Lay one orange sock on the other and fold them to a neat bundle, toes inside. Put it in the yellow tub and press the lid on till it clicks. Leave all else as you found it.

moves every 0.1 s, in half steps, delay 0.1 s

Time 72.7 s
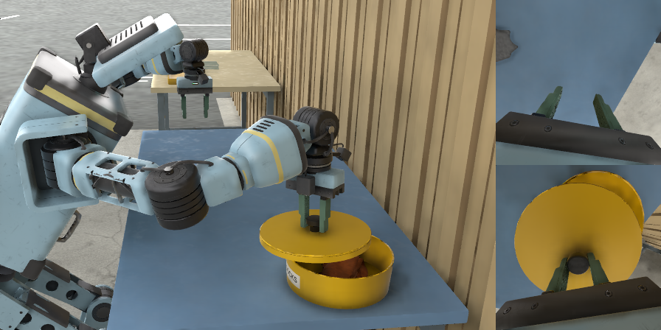C521 R542638512505600496579493439035e473606480 L460631696500600500402500481059e395601732

R546502499
R524500499
R508500498
hold
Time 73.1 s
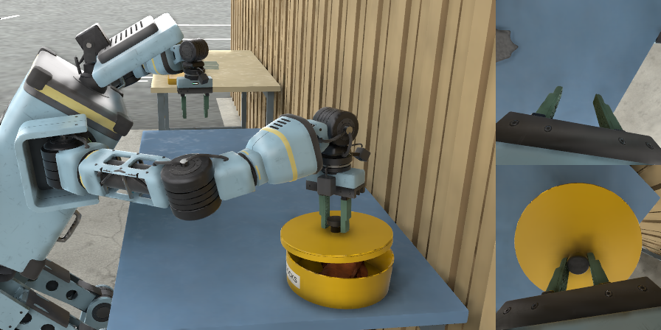C521 R548639512507600495579491439035e476605485 L460631696500600500402500481059e395600732

hold
R502514502
R502526504
R502528502
R500522500
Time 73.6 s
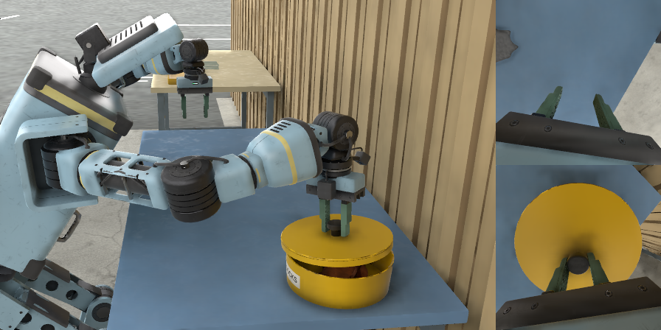C521 R548643512507600495579491439035e476607485 L460631696500600500402500481059e395601732

R500518500
R502514498
R504506496
R506502494
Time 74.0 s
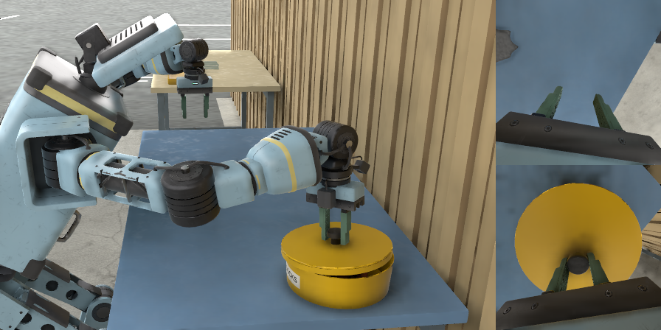C521 R549646512507600495579491439035e476609485 L460631696500600500402500481059e395601732

R508500493
R510500493
R508502496502500502500
R504506498506500506500
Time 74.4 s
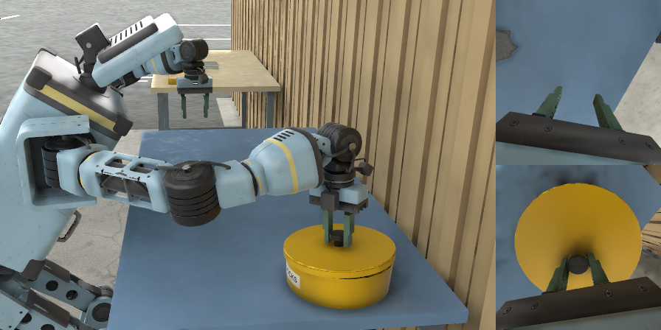C521 R550646511506600495579492439035e477609486 L459631696500600500402500481059e395601732

R502508498507500508500
R500508498506500508500
R500504500504500504500
hold
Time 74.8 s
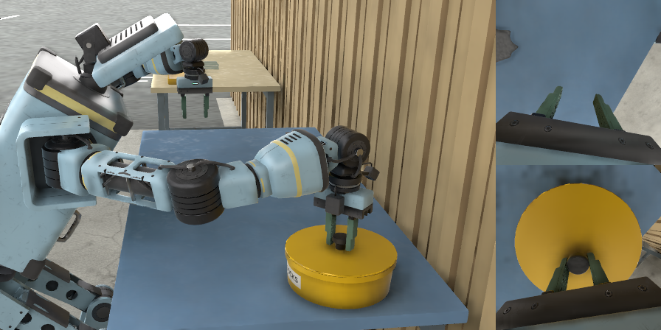C521 R551648511501600500579499439035e478609488 L460631696500600500402500481059e395601732

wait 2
R500502500
R500508500
R498512500
R498518500
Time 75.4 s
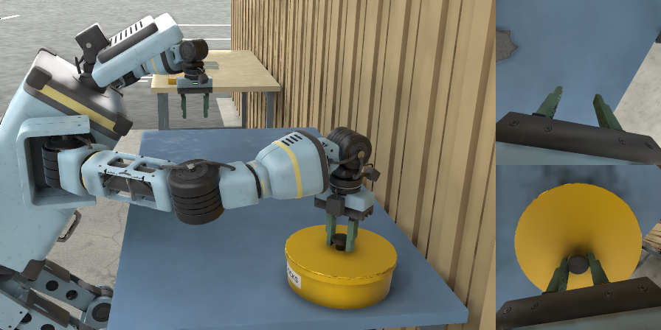C521 R551648511501600501579500439035e478609488 L459631696500600500402500481059e395600732

R500524500
R500528500498500502500
R500530500
R500532500
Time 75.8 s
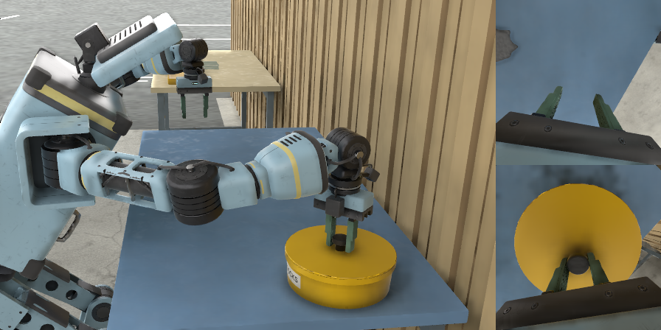C521 R551649511502600500579499438035e478610488 L459631696500600500402500481059e395600732

R500534500
hold
R498536500
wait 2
R500522500
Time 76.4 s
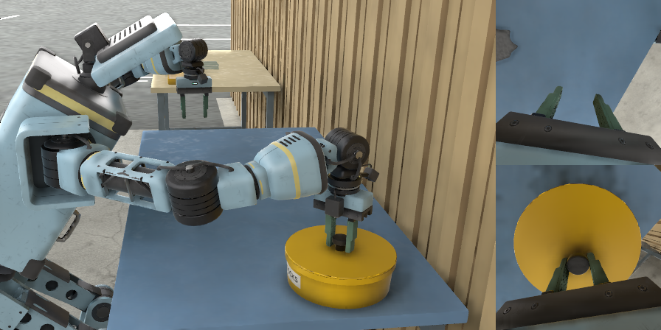C521 R551649511502600500579499438035e478610488 L459631696500600500402500481059e395601732

R500508500
R500498500
R500490500
hold
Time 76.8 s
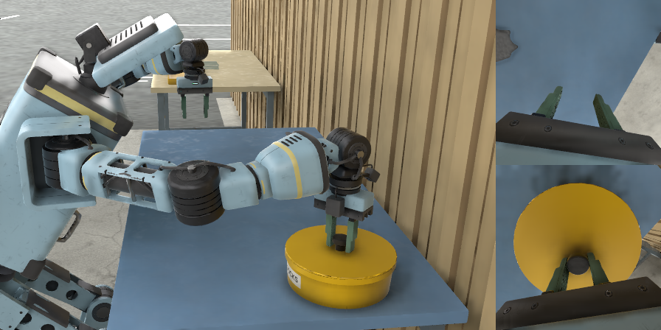C521 R551649510500600500579499439035e478610488 L460631696500600500402500481059e395601732

hold
hold
R502496500
hold
hold
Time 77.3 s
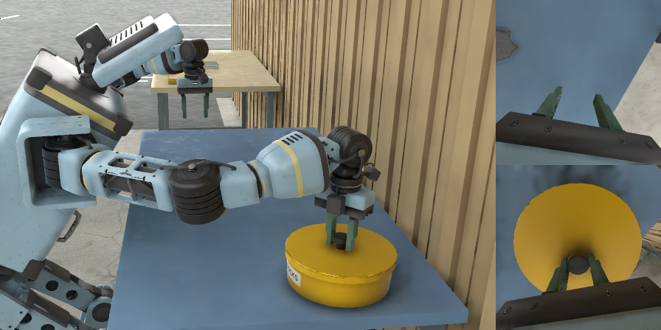C521 R551648510500600500579500439035e479609489 L460631696500600500402500481059e395600732

hold
R498500500
R498502500500500500525
R500502500
hold
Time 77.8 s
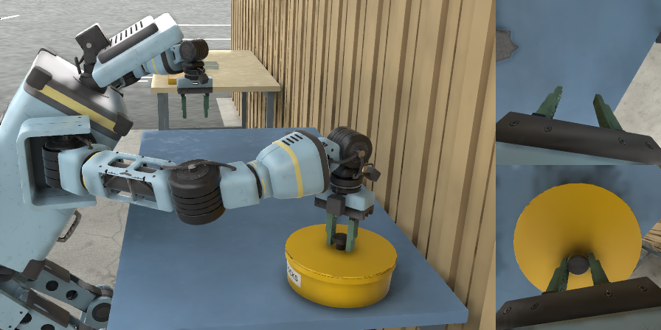C521 R551648510500600500579500439041e478609489 L460631696500600500402500481059e395600732

hold
R500496500
R498468500
R492438504500500500507
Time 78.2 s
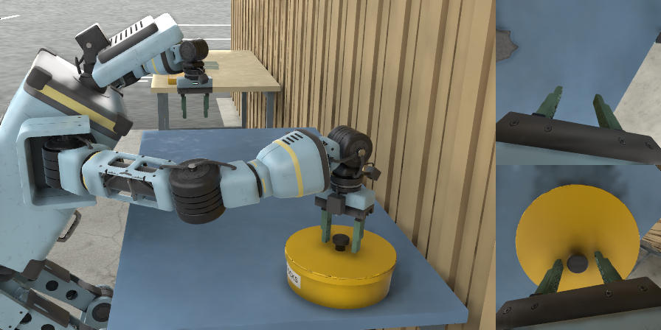C521 R551645510500600500579500438060e479608489 L460631696500600500402500481059e395601732

R475428513
R457436521500500500511
R438448526e476476462
R430460532e469468458 Le498498500
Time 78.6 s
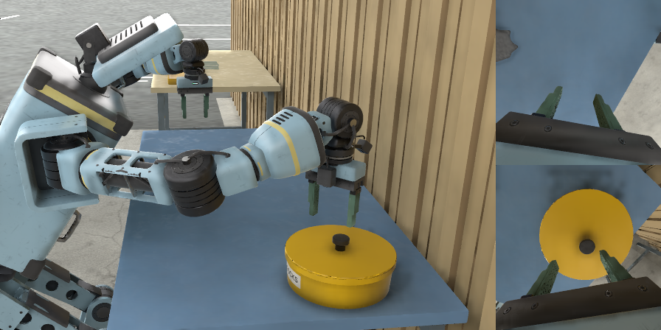C521 R544632514501600500579500438078e477605487 L460631696500600500402500481059e395600732

R440472526e474472468
R459484520e483482481
R479494509e493490492
R494498504500500502503e496494498
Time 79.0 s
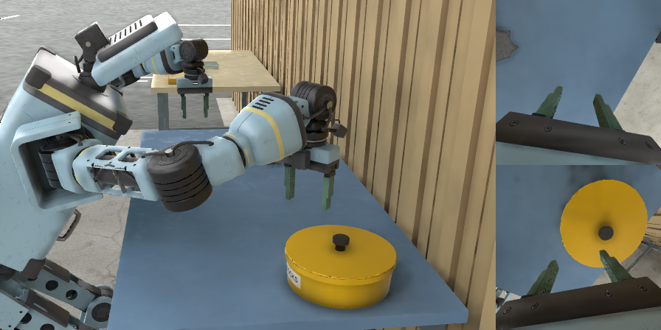C521 R533627519501600500579499438078e471599480 L459631696500600500402500481059e395600732

hold
hold
hold
hold
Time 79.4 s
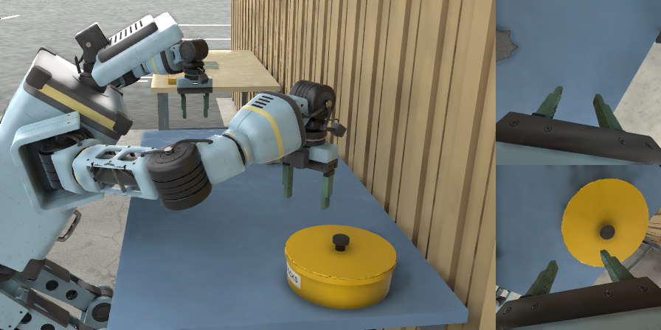C521 R533627519500600500579500438081e471598480 L460631696500600500402500481059e395600732

hold
hold
hold
hold
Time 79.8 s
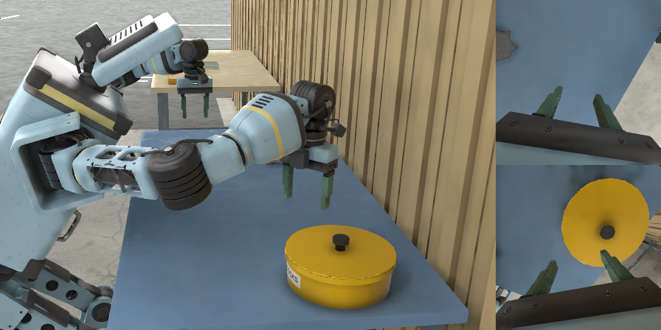C521 R533627519500600500579500438081e471598480 L460631696500600500402500481059e395600732

hold
hold
hold
hold
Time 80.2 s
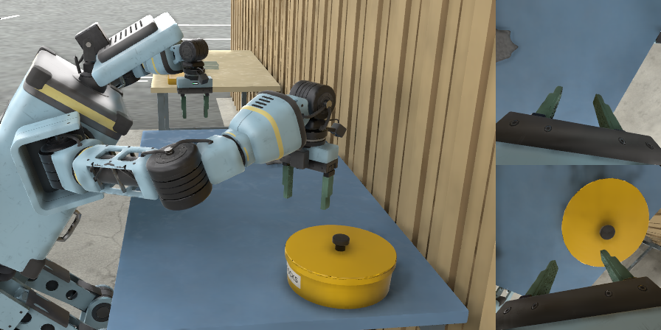C521 R533627519500600500579500438081e471598480 L460631696500600500402500481059e395600732

done
